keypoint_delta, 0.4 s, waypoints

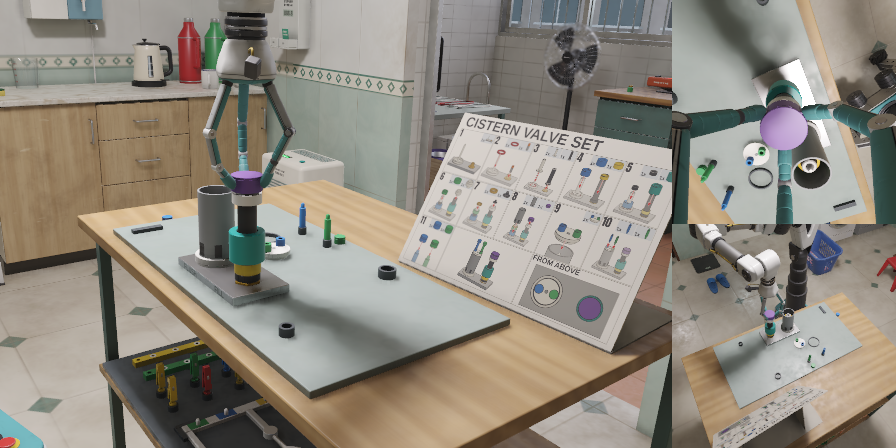R -125 246 959, 0 100 0, -96 0 29, 41, tips 0 -26 198, 22 14 199, -24 15 199. Base. Camera 1240, 1 31 95, 100 -3 0

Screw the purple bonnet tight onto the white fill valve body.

R500499500451501473550501528t500529490i462481484m537473483 B500500500
